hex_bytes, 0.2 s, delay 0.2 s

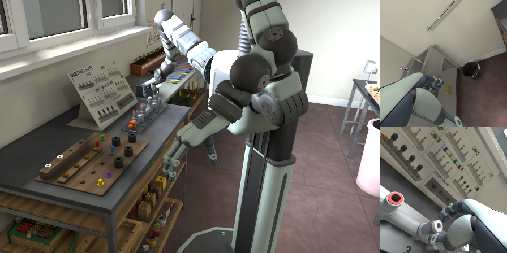R -186 561 1526, -1 100 2, -87 -2 49, 34, tips 13 16 105, 20 62 105, 6 63 105, -8 34 51. L 19 317 491, 0 100 0, 91 0 42, 81, tips 13 10 103, 18 -89 104, 3 -89 105, -11 -90 102. Base. Camera 662, 2 43 90, 100 -5 0

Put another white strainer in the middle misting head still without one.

82A80074A800800800930800800800800800800800800800800800800800800800800800800000800800800800800800800800800800800800800800800
